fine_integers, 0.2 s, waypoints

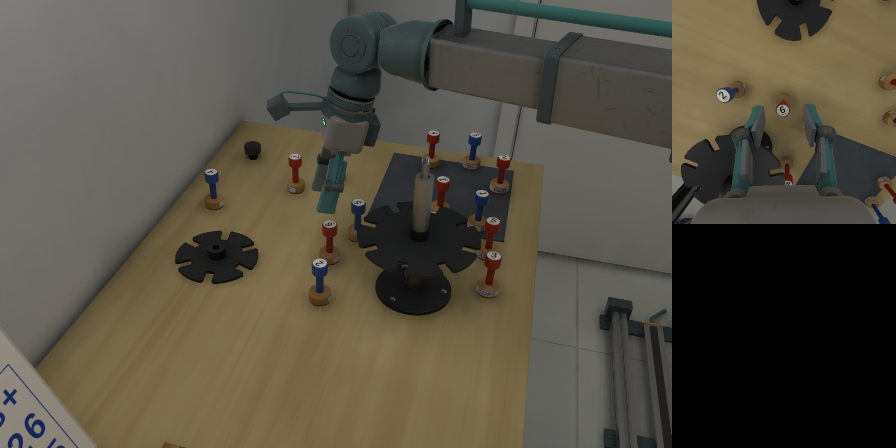R 758 -199 117, 21 10 -97, 41 -91 0, 46. Base. Camera 526 607 664, 21 -79 -58, -96 -27 1
75846,-19874,11665,-30037,-6386,-3452,4594,0,0,0

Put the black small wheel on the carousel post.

82757,-18009,9551,-30964,-3664,-2015,4594,1,0,0
